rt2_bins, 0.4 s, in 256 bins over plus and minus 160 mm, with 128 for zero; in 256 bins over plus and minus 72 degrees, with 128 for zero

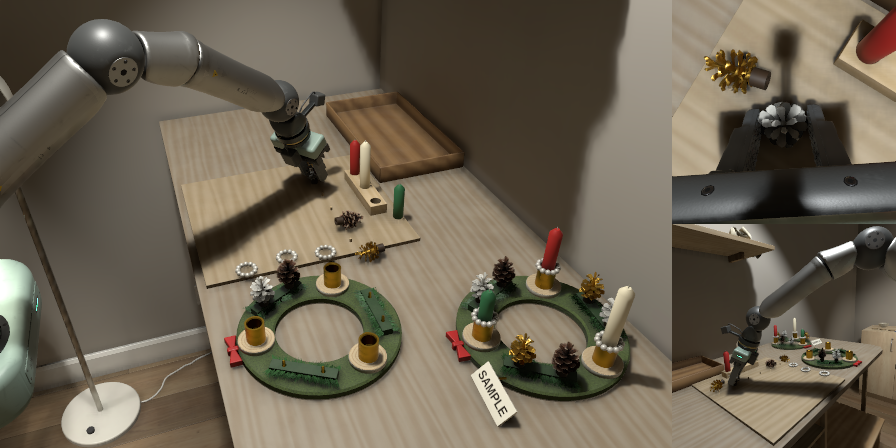R 701 316 924, 36 26 -90, 59 -81 0, 37. Camera 387 -767 1572, 26 78 -57, 94 -33 -1

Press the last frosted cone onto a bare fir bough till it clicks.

0 127 123 142 128 128 128 200
